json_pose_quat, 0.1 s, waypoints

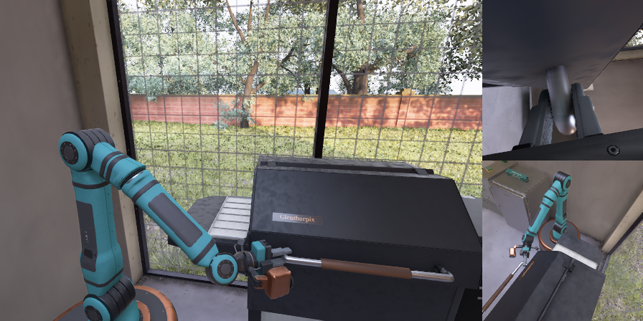R 680 -229 890, 99 11 -8, 7 12 99, 21. Base. Camera 374 -778 1380, 25 93 -26, 97 -26 1
{"arm": {"position": [0.680, -0.229, 0.890], "rotation": [0.481, 0.460, 0.572, 0.479], "gripper": 0.021}, "base": [0.000, 0.000, 0.000]}

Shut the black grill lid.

{"arm": {"position": [0.687, -0.213, 0.875], "rotation": [0.477, 0.463, 0.556, 0.499], "gripper": 0.018}}
